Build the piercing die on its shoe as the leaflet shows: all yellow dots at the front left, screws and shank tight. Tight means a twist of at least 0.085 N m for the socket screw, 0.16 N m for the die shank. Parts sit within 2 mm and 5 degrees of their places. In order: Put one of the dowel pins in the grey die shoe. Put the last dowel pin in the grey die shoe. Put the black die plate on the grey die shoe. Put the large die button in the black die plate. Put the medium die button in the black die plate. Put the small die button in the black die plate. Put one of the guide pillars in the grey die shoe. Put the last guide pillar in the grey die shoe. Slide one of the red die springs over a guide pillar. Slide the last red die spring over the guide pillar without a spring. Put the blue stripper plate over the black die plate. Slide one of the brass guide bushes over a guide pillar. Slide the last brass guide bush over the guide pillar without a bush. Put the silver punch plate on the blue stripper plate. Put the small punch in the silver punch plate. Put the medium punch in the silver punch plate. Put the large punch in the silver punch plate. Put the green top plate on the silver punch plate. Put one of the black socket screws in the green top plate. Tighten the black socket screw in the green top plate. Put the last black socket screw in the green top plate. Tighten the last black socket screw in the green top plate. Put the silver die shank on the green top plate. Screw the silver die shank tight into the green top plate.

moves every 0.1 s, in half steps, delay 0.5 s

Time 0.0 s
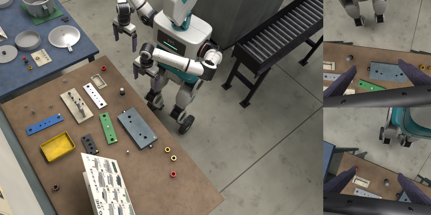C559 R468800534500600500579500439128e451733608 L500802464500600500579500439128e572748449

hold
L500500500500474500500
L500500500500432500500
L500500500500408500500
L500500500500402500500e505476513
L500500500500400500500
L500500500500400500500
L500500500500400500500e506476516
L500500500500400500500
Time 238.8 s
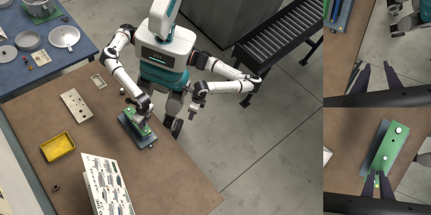C559 R496831415500600500556500583014e451759475 L566823428500600500540500592040e637770448

R420510546503462500500
R420512546502462501500
R420514546502462501500
R419514548502462501500
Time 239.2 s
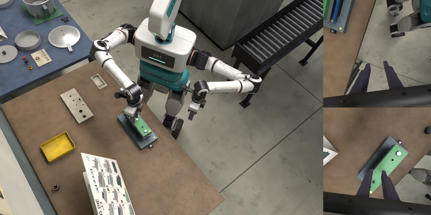C559 R483826422500600499535501594026e440755481 L566823428500600500540500592040e637770448

R419516548502462501500
R420516546502462501500
R420516546502462501500
R420514546502462501500e456516565
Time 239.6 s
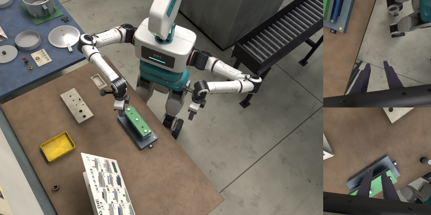C559 R463828433500600499503501600026e419757494 L566823428500600500540500592040e637770448

R420514546502462501500e462512566
R420514546500462500500
R420516546502462501500
R420516546502462501500
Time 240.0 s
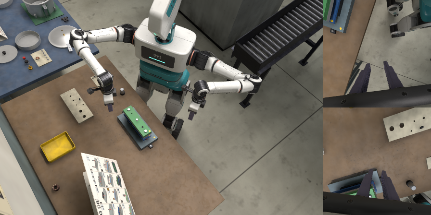C559 R446832443500600499474501597026e406762508 L566823428500600500540500592040e637770448

R422516547502462501500
R420518546500462500500
R421524545500462500500
R424534544502462501500
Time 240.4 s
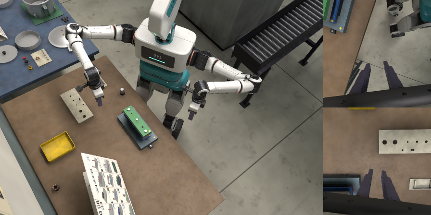C559 R428835453500600499448501585026e398766523 L566823428500600500540500592040e637770448

R431542542502462501500
R443546531499466502500
R459548522499472502500
R474540516502478501500
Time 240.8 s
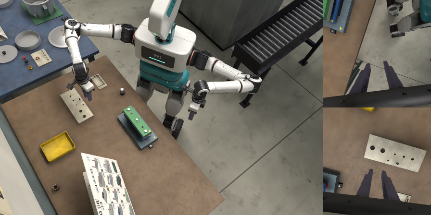C559 R411839463501600499426501567026e393772537 L566823428500600500540500592040e637770448

R484532508502484501500e500502507
R493518503
hold
hold
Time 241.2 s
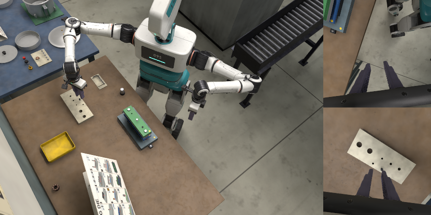C559 R399848470500600499412501548026e392777544 L566823428500600500540500592040e637770448

R502512501
R502524501
R500528503
R502524501
